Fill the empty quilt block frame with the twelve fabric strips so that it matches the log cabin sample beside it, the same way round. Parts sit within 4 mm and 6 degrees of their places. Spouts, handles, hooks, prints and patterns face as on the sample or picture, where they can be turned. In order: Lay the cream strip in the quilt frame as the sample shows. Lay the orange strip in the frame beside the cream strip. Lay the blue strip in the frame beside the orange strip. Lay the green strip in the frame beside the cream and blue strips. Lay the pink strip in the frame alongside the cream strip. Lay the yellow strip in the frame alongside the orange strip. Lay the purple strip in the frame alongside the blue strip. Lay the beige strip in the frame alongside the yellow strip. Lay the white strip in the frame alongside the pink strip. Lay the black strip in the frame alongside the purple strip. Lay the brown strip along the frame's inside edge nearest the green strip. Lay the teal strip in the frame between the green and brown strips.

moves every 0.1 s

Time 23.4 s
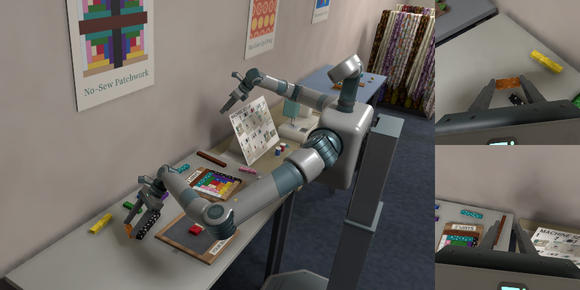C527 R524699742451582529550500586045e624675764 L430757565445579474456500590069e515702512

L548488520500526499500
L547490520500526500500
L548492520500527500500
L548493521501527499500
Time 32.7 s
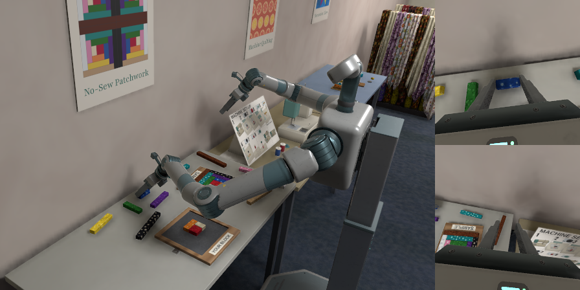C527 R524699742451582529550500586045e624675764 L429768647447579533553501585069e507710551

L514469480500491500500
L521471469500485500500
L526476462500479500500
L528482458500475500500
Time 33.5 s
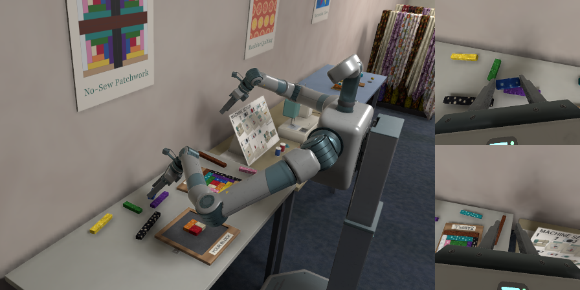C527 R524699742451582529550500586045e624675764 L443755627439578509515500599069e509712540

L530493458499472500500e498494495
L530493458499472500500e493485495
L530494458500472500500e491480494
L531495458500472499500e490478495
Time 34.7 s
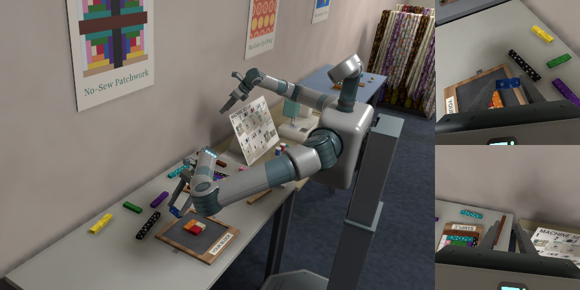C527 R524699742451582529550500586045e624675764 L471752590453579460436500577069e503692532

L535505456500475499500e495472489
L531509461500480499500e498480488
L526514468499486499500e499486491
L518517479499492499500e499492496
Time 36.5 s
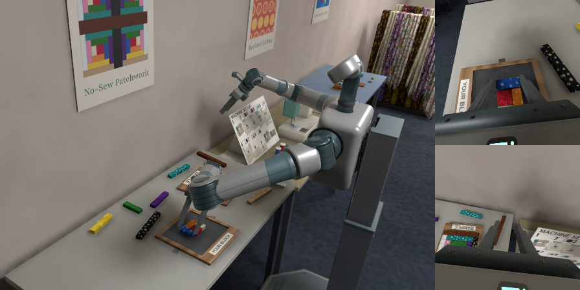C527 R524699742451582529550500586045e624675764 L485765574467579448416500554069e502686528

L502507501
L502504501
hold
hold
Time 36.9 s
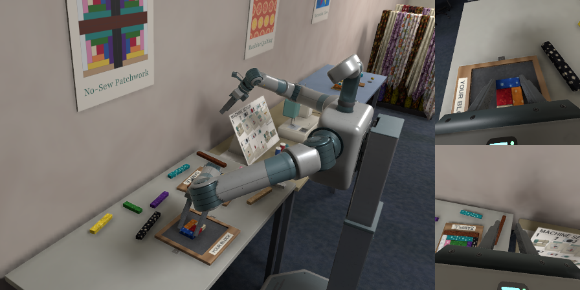C527 R524699742451582529550500586045e624675764 L485767575466579448416500554069e502688529

hold
L501499500500500500510
L501499500500500500508
hold
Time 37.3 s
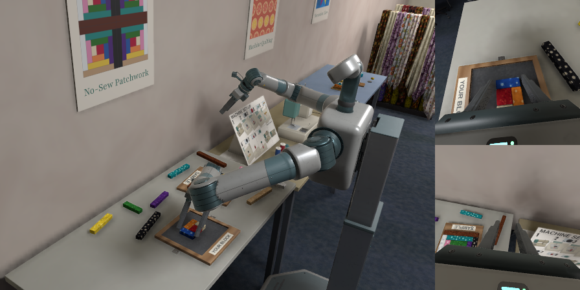C527 R524699742451582529550500586045e624675764 L485767575467579448416500554079e502688529

hold
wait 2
L501491499
L499483500
L490475507501500499500
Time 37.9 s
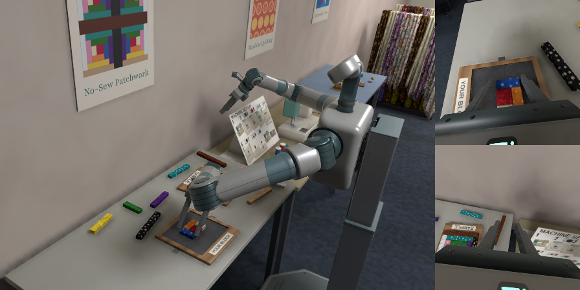C527 R524699742451582529550500586045e624675764 L485766575466579448416500554077e502687529

L479472515502500499538
L465474526503500498500e491482518
L454478534504500497500e490483525
L447483539505500497500e490486531
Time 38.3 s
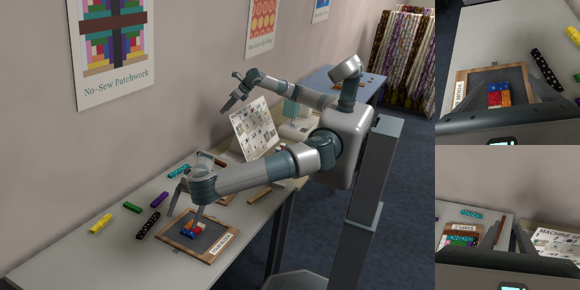C527 R524699742451582529550500586045e624675764 L476758581468581450416500554115e500682532

L444487541506500496500e491489533
L443490542506501497500e492493537
L442493542507501497500e493495540
L441495543507501497500e494497545
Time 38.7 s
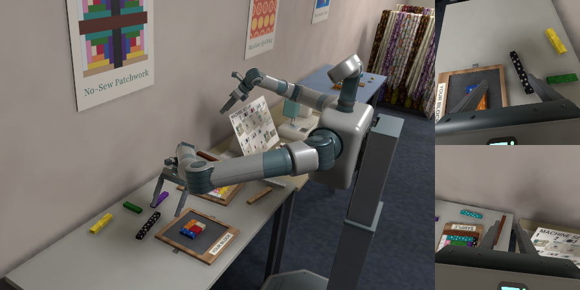C527 R524699742451582529550500586045e624675764 L460755592472585455416501554115e497679543

L441497543507501497500e495497551
L441500544507501497500
L442503543506501497500
L446506540506501498500
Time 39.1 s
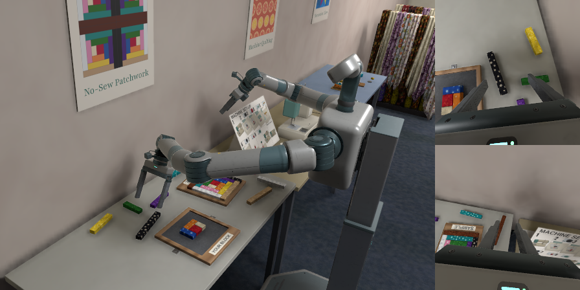C527 R524699742451582529550500586045e624675764 L441754605476589461416501554115e496678559

L451508536505501498500
L460511529504501499500
L468515523
L480518514
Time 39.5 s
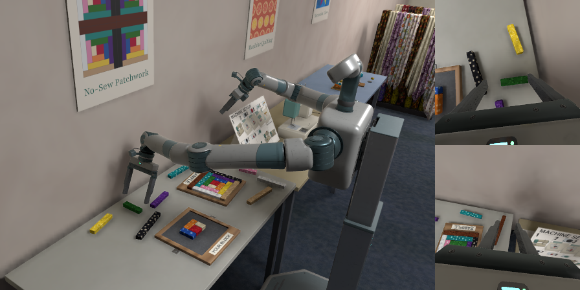C527 R524699743451582529550500586045e625675764 L424758617479592466416501555115e498680580

L490519507
L497516502
L500512500
L501507498
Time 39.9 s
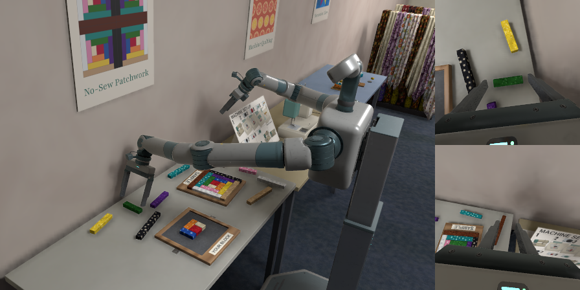C527 R524699743451582529550500586045e625675764 L421763619478591466416501555115e500683588

hold
hold
hold
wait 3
L503499498
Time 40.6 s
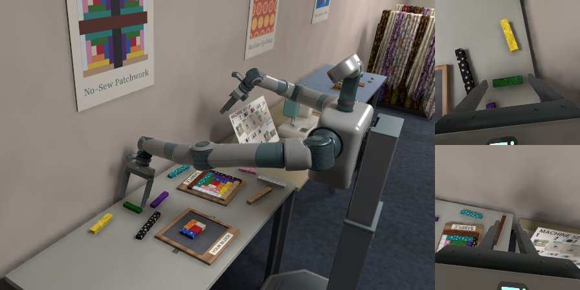C527 R524699743451582529550500586045e625675764 L421765619478591466417500555115e500683588

hold
hold
hold
L502504499
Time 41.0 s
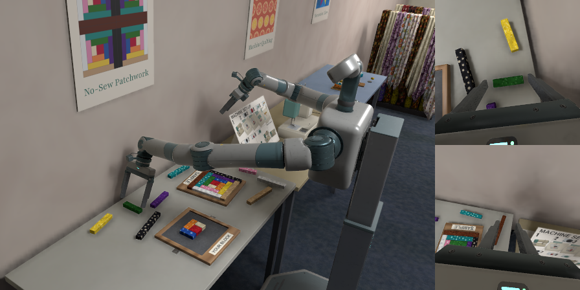C527 R524699743451582529550500586045e625675764 L421765619478591466417500555115e500683588

L502509499501500500500
L503513499
L503513498
L503510498
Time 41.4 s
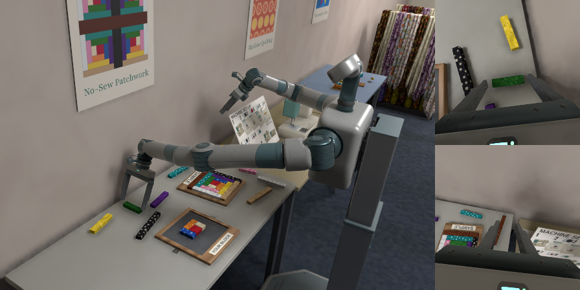C527 R524699743451582529550500586045e625675764 L422767619478592466416500555115e501685588

L502507499
L502503499
hold
hold
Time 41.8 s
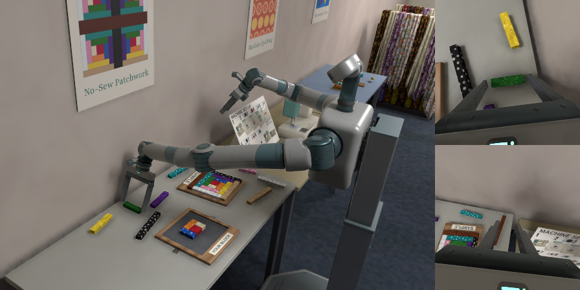C527 R524699743451582529550500586045e625675764 L422770619478592467417500555115e502686590

L502498498500499501478
hold
hold
L502498498500500500500
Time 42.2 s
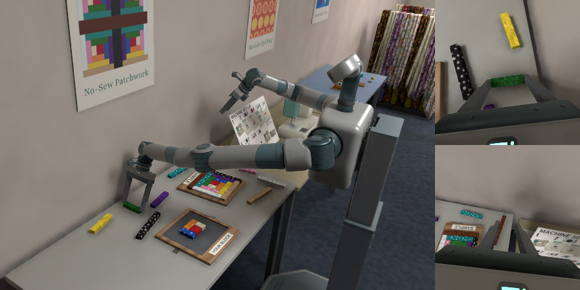C527 R524699743451582529550500586045e625675764 L422770619478591466416500554097e501686589

hold
L502499498500500500495
L502499499
hold
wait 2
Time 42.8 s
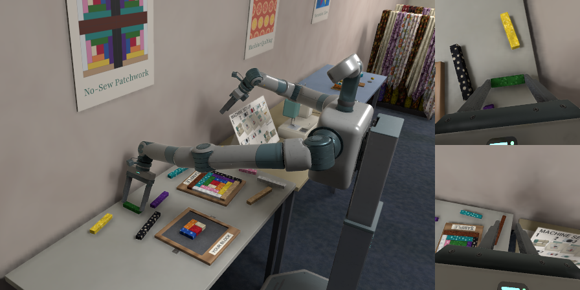C527 R524699743451582529550500586045e625675764 L422770619478591466416500554096e502686590

L502490498
L503482498500501500500
L508475494500503500500
L516473490501506500500
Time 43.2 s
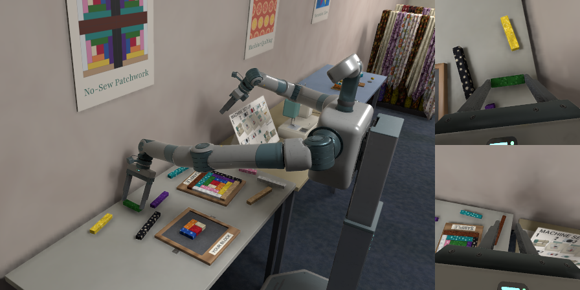C527 R524699743451582529550500586045e625675764 L422766619477591466417500555096e500684586

L524475484500509500500
L530478481501514499500
L535482478500518499500
L539485477500522499500
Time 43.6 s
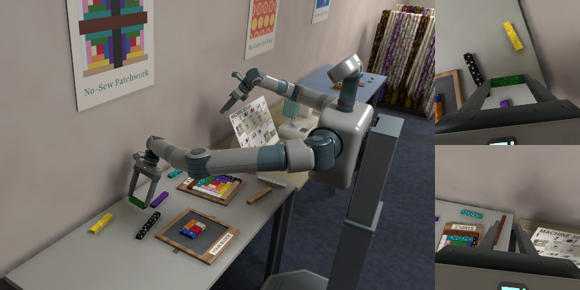C527 R524699742451582529550500586045e625675764 L430759614472591470425499566096e496680565

L541487476500524499500
L542489476500525499500
L542491476500525499500
L541493477500525499500
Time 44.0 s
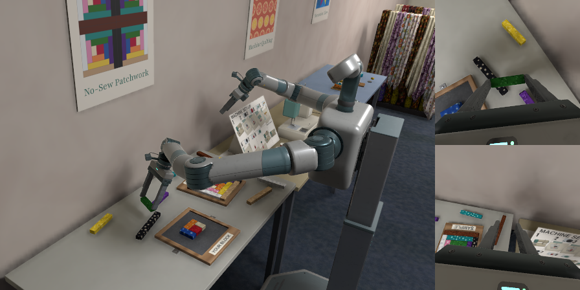C527 R524699742451582529550500586045e625675764 L442756607465591478445499583096e497677544

L541494477500525499500
L541494478500525499500e510491452
L541495478500525499500
L541495478500526499500
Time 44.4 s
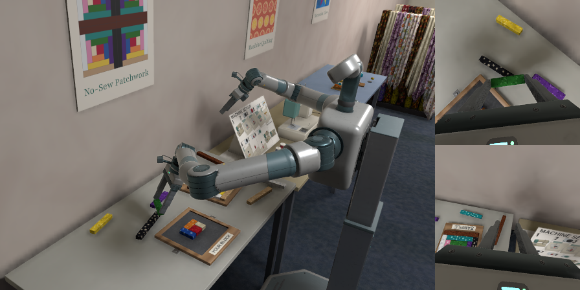C527 R524699742451582529550500586045e625675764 L455754600461591488469499595096e500675527

L542496478500526499500
L541496478500525500500
L542497478500525500500
L542497478500525500500
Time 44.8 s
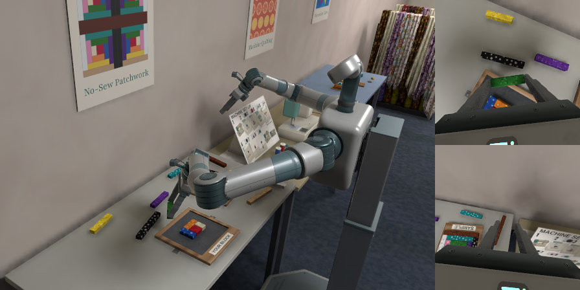C527 R524699742451582529550500586045e624675764 L468753594459591499497499600096e506673512

L543498478500525500500e523492458
L543499477500525500500
L543499477500525500500
L542501476500525499500
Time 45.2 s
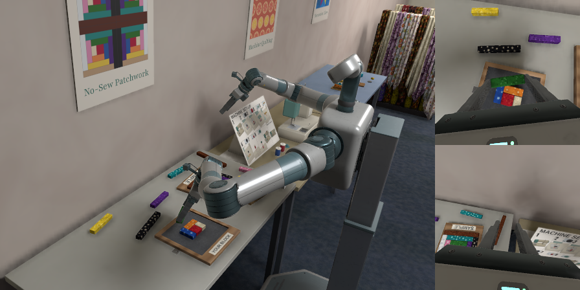C527 R524699742451582529550500586045e624675764 L481753587460591510524499597096e515670497

L542502476500525499500
L541505476500524500500
L540507477500521500500
L538511481500514500500
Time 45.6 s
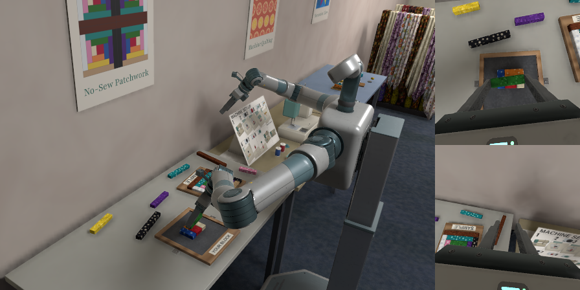C527 R524699742451582529550500586045e624675764 L494755579464591520548500587096e526669485

L532513486500508500500
L522516492
L511516496
L505513499
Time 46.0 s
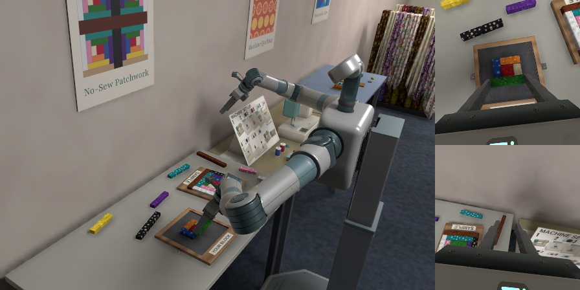C527 R524699742451582529550500586045e624675764 L502759576466591523554500584096e530669481

L502509500
hold
hold
hold
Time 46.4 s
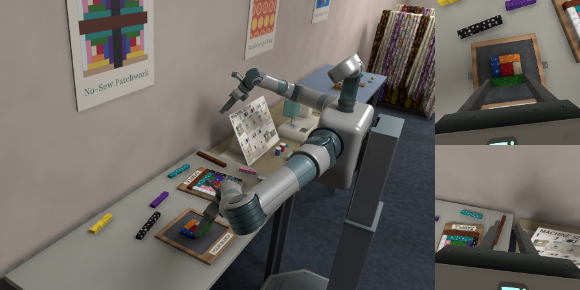C527 R524699742451582529550500586045e624675764 L502762576466591523555499584096e529670481

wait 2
L500499501
L500499502
hold
L500499501
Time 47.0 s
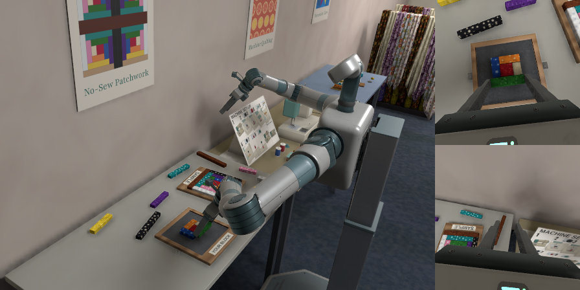C527 R524699742451582529550500586045e624675764 L502762576466591523554499584096e529670482

hold
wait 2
L501502501
L500505501499500500500
L500510501
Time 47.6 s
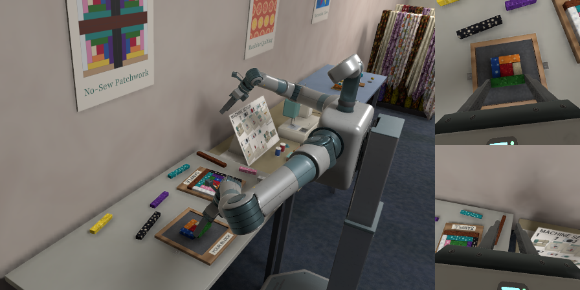C527 R524699742451582529550500586045e624675764 L501763577466591522554500584096e529671482

L500514501
L501514501
L501511501
L500507501
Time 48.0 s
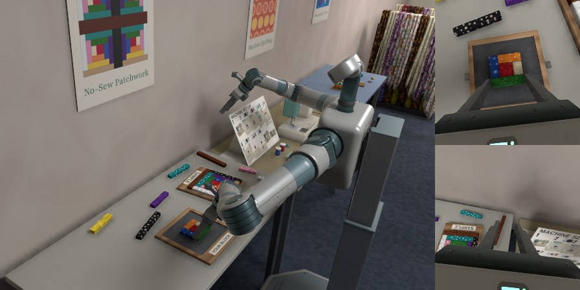C527 R524699742451582529550500586045e624675764 L501767577466591522554500584096e527673484

Le496499503
L500502501
hold
hold
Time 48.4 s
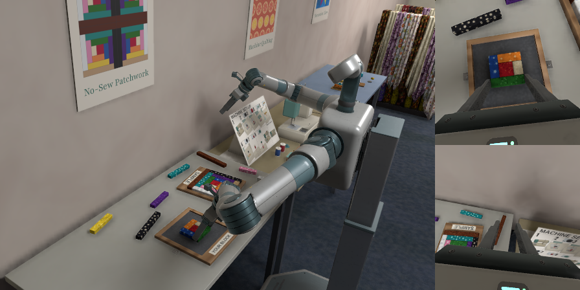C527 R524699742451582529550500586045e624675764 L501768577466592522554500584096e526672484

hold
hold
L500499500500500500510
L500499500500500500507
hold
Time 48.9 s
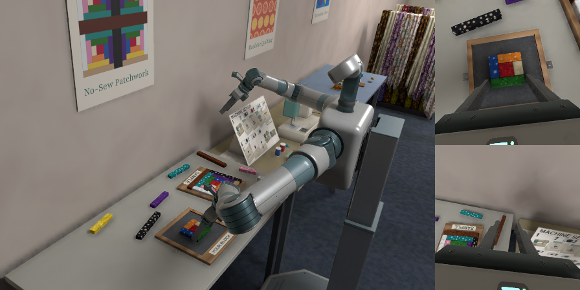C527 R524699742451582529550500586045e624675764 L501768577466592522554500584103e526672484

hold
hold
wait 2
L501491501
L499483503
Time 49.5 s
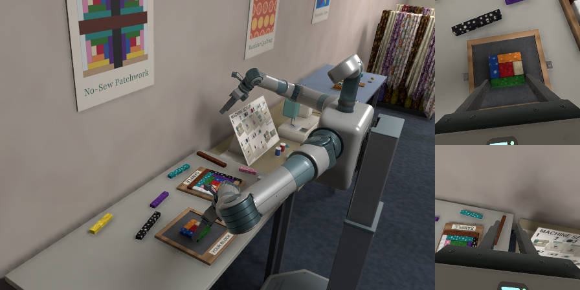C527 R524699742451582529550500586045e624675764 L501767577466592522554500584103e526672484

L491477513500502501500
L484477526500504501511
L486480544500509500500
L494482560500513500500e464503544
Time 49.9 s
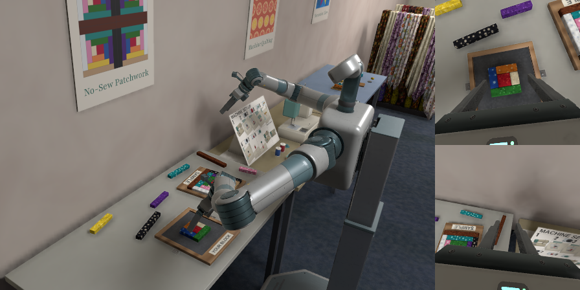C527 R524699742451582529550500586045e624675764 L496761586467591524559500581114e523671488

L506485570500516500500e460505553
L515487574500518500500e460506559
L524489573500519500500e463507562
L531491571501519500500e467506563
